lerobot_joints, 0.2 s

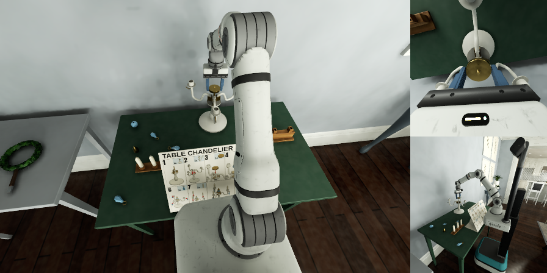R joints 3 40 81 0 58 6, 686 -36 1021, 2 0 -100, 17 99 0, 57. Torso joints 545. Base. Head -10 54. Camera -4 137 1568, 58 -11 -81, -18 -98 0
{"j1.pos": 3.3, "j2.pos": 39.6, "j3.pos": 80.9, "j4.pos": -0.1, "j5.pos": 58.4, "j6.pos": 6.5, "grip.pos": 52, "t1.pos": 545.5, "forward.pos": 0.0, "left.pos": 0.0, "turn_left.pos": 0.0, "pan.pos": -10.3, "tilt.pos": 53.6}

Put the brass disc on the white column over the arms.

{"j1.pos": 3.3, "j2.pos": 39.9, "j3.pos": 81.2, "j4.pos": -0.1, "j5.pos": 57.7, "j6.pos": 6.5, "grip.pos": 47, "t1.pos": 545.5, "forward.pos": 0.2, "left.pos": 0.0, "turn_left.pos": 0.0, "pan.pos": -10.3, "tilt.pos": 53.6}
